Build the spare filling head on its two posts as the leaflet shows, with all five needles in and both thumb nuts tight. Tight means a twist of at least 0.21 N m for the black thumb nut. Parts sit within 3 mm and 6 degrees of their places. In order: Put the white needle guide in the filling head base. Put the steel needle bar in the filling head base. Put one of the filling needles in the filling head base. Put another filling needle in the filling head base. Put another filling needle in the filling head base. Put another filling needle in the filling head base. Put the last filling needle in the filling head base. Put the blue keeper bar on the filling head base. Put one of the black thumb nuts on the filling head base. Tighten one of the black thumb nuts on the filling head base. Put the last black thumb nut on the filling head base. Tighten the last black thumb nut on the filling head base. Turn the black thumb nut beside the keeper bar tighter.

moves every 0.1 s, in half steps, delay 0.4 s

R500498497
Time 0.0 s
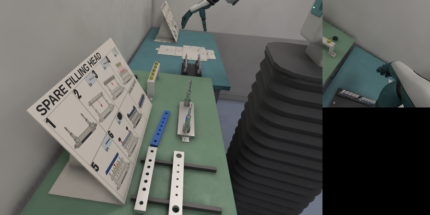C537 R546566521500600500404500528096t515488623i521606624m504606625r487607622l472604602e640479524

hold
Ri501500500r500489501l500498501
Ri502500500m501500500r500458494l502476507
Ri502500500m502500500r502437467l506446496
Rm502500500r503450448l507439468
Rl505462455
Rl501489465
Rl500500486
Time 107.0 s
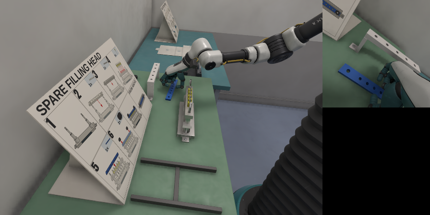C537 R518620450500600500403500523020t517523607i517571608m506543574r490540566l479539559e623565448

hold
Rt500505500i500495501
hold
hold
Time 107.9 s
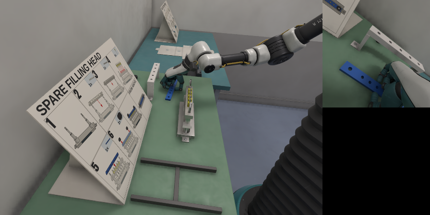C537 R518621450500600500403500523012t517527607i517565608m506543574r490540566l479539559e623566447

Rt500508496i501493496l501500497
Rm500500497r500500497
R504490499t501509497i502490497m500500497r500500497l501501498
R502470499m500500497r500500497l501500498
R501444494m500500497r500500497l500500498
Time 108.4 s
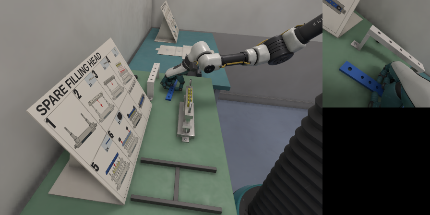C537 R518622450500600500403500523010t517528606i518564607m506543572r490540564l479539557e623566447

R501418486i501490495m500500497r500500497l500500498
R507406468
R512404449500498500500m500500497r500501497l500501498
R517412426499496498500
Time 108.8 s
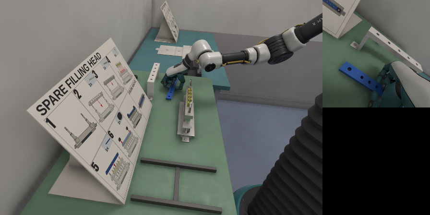C537 R518617450500600500403500523010t518529607i518563608m506543568r490540561l479540555e623565449

R518418409499494498500
R519424401499494498500m500501498r500501499l500501499
R519426398500494500500
R519426398500494500500
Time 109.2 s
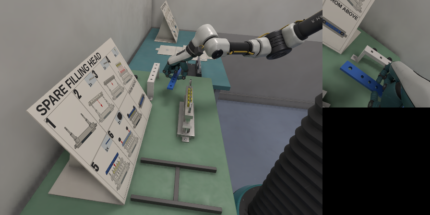C537 R520600441500600500402500522010t518529607i518563608m506543565r490541557l478541552e623562452

R519426398500494500500r500501499
R521432397499494498500
R521444394499494498500
R520478405500494500500
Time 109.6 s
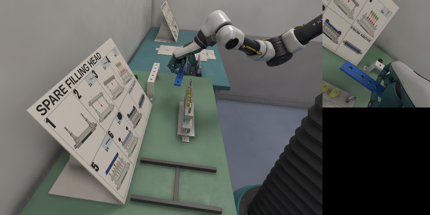C537 R524585422500600500402500518010t518529607i518563608m506544563r490541557l478542551e619568440

R515524425
R511554454502498499500
R508552478
R505534493
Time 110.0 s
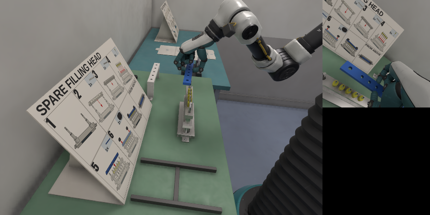C537 R528575402500600499401500514010t518529607i518563608m506544563r490542556l478542551e616572416

hold
R502502499
hold
hold
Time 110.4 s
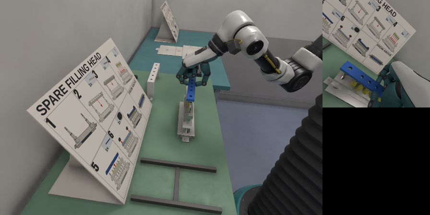C537 R529585396500600500401500513010t518529607i518563608m506544563r490542556l478542551e621576409

R503498497498496501500
R504500499496494501500
R503502500496492501500
R503504500498494501500
R502508499
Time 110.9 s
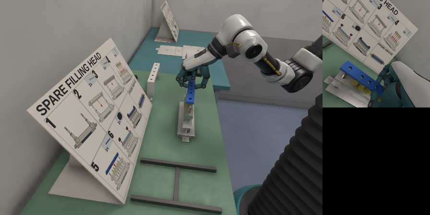C537 R529586395500600500401500513010t518529607i518563608m506544563r490542556l478542551e621576410

R503512497t499508496m500501500r499501500
R503508497
hold
hold
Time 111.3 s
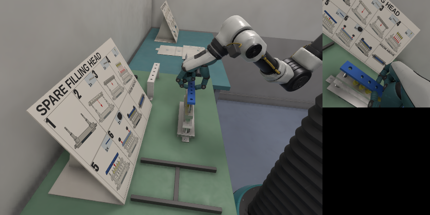C537 R529588396500600498400500509010t518529607i518563608m506544563r490542556l478542551e623576412

R502504499
R502512499
R502514499
R502508499
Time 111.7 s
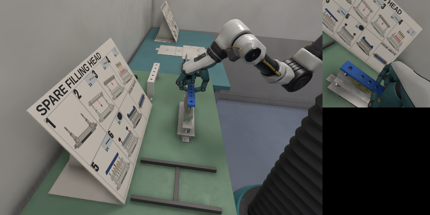C537 R529590395500600498400500509011t518529607i518563608m506545563r490543556l478542551e623577412

R501504502
R501502502
R503500497
R506500495
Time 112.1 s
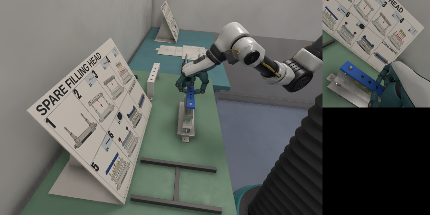C537 R529592395500600498400500509011t518529607i518563608m506545563r490543556l478542551e624577412

R505500496
R502498499
hold
hold
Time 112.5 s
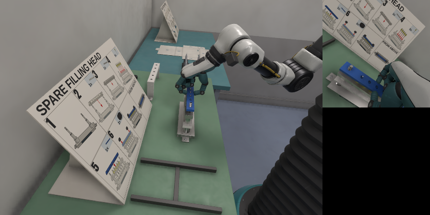C537 R529593395500600498400500509011t518529607i518563608m506545563r490543556l478542551e625577412

hold
Rt499504498i501495497
Rt499500500i500499500
Rt500498500i500502500
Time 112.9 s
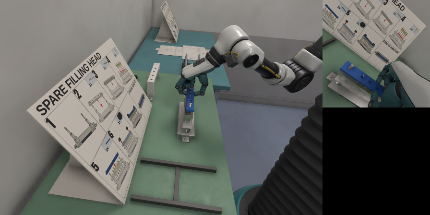C537 R529594395500600498400500509010t518529607i518563608m506545563r490543556l478542551e625577412

R502494499t500495500i500504500
R503480500t499492499i499509499m500499503r500499502l500499501
R503462500m500499506r500498504l500500503
R502438499t499497500r500499503l501498505
R502424499i500501500m500500506r500499506l501499503
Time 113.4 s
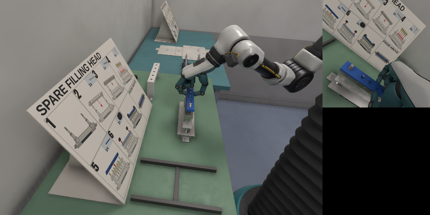C537 R529593395500600498400500509013t517527607i517565609m506545563r490543556l478542551e625577412

R503430497t500501500m500500505l501498504
R503450497m500499505r500499505
R503474497r500500502
R502488499r500500502l500500502
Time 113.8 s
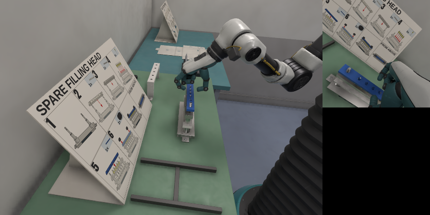C537 R529585396499600498400500509023t516520607i516573608m506544568r490541560l478540555e621575412

hold
hold
hold
B503497500
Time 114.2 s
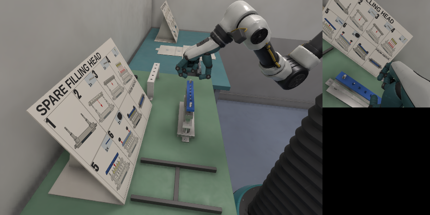C537 R529577396500600498400500509022t516521606i517573608m506543574r490540565l479539558e617574411

B510487500
B520474499
B527465499
B529463499
B525467500
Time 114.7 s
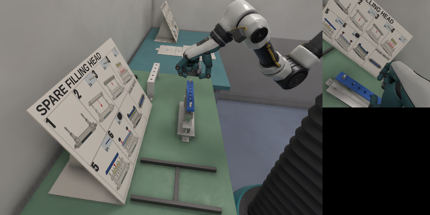C537 R529577396499600498400500509022t516521606i517573608m506543574r490540566l478539560e615574413

B517478500
hold
hold
hold
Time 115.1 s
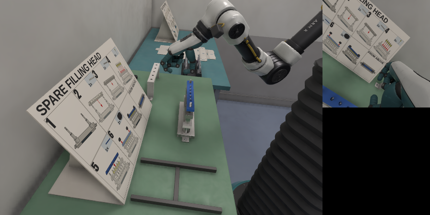C537 R511578406500600498400500509022t516521606i517573608m506543574r490540566l478539560e599574422

hold
R489504509500500500500
hold
hold
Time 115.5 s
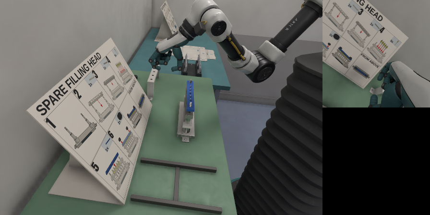C537 R509576407499600498400499509022t516521606i517573608m506543574r490540566l478539560e597574422

hold
hold
hold
hold
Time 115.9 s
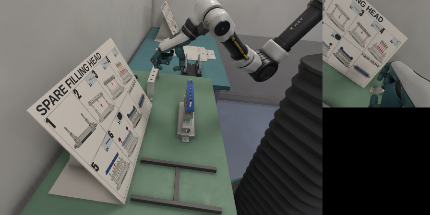C537 R508577408499600498400500509022t516521606i517573608m506543574r490540566l478539560e597574424

hold
Rt501497506i500505508m500500507
Rt502487515i501516516m499504525
Rt500476516i505526515m499529544
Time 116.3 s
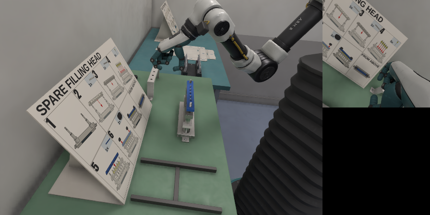C537 R509577408499600498400499509022t516521606i517573608m506543574r490540566l478539560e597574423

Rt500472510i506524507m500553541
Rt498480502i506512501m501552523
Rt498490499i503504500m502536506
Ri501503500m501516500
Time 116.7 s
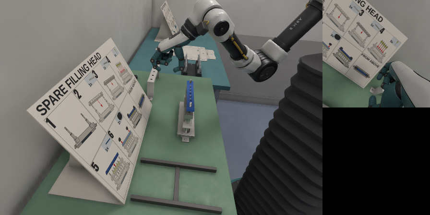C537 R508577408499600498400499509036t518513618i517585621m506544592r490540566l478539560e597574423

hold
hold
R491502511500498500500t500512501i500492501m500492500
R476510528500496500500t500516502i500488501m500488500
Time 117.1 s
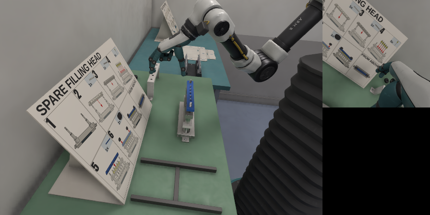C537 R509577408499600498400499509096t516489623i524604625m506602626r490540566l478539560e597574423

R456520550500492500500t500514501m500488500
R440526566501490502500t500511500m500488500
R428530576501488502500t500510500i501494499m500488500
R423532580501486502500t500511500i500491500m500488500
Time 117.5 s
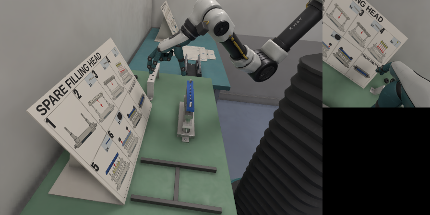C537 R507578409499600498400500508090t515495624i523599627m506601625r490540566l478539560e596573427

R422532581501486502500t500509500i500490500m500489500
R425534581501486502500t500502500i500490500m500495500
R426538580501488502500t500502500i500497500m500497500
R431544573501488502500t500498500
